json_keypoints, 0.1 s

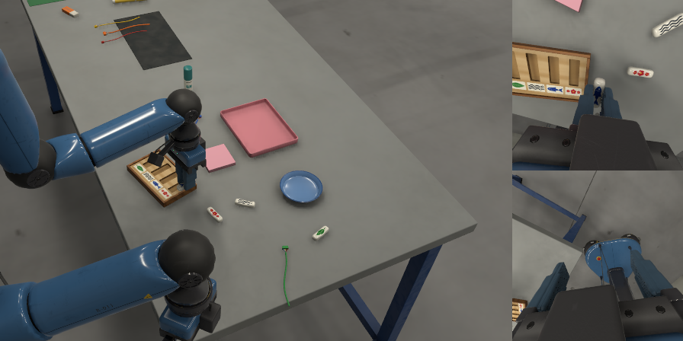R 526 82 220, 0 0 -100, 0 -100 0, 94. L 296 508 74, 1 -1 -100, 88 -47 1, 15. Base. Camera 748 -321 1091, -22 66 -72, 92 38 6
{"right": {"points": [525.7, 81.9, 340.2, 525.6, 138.9, 220.2, 525.6, 24.9, 220.2]}, "left": {"points": [294.7, 509.0, 194.1, 311.5, 499.6, 74.3, 280.3, 516.3, 73.9]}, "base": [0.0, 0.0, 0.000]}

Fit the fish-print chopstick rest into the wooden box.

{"left": {"points": [256.1, 532.4, 190.8, 269.6, 525.6, 70.8, 243.4, 539.2, 70.7]}, "base": [-0.1, 0.1, 0.000]}
